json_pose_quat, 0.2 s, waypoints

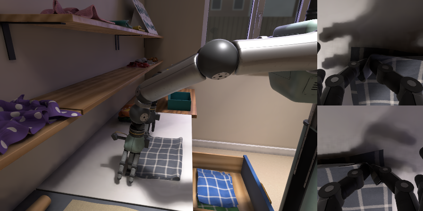R 697 -50 792, 14 1 -99, 2 -100 0, 0, tips 0 -8 145, 23 77 145, 0 4 148, -23 77 145. L 686 217 790, 15 0 -99, 0 -100 0, 0, tips 0 8 144, 23 -77 145, 0 -6 148, -23 -77 145. Base. Camera 467 831 1268, 17 -93 -32, -98 -19 2
{"right": {"position": [0.697, -0.050, 0.792], "rotation": [0.003, -0.997, -0.008, -0.070], "gripper": 0.000, "thumb": [0.000, -0.008, 0.145], "index": [0.023, 0.077, 0.145], "middle": [0.000, 0.004, 0.148], "ring": [-0.023, 0.077, 0.145]}, "left": {"position": [0.686, 0.217, 0.790], "rotation": [0.002, -0.997, -0.002, -0.074], "gripper": 0.000, "thumb": [0.000, 0.008, 0.144], "index": [0.023, -0.077, 0.145], "middle": [0.000, -0.006, 0.148], "ring": [-0.023, -0.077, 0.145]}, "base": [0.000, 0.000, 0.000]}

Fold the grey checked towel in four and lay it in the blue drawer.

{"right": {"position": [0.697, -0.051, 0.790], "rotation": [0.002, -0.998, -0.008, -0.070], "thumb": [0.000, 0.009, 0.137], "index": [0.023, 0.078, 0.146], "middle": [0.000, -0.023, 0.132], "ring": [-0.023, 0.077, 0.146]}, "left": {"position": [0.686, 0.217, 0.789], "rotation": [0.003, -0.997, -0.002, -0.074], "thumb": [0.000, -0.008, 0.137], "index": [0.023, -0.077, 0.146], "middle": [0.000, 0.022, 0.132]}}
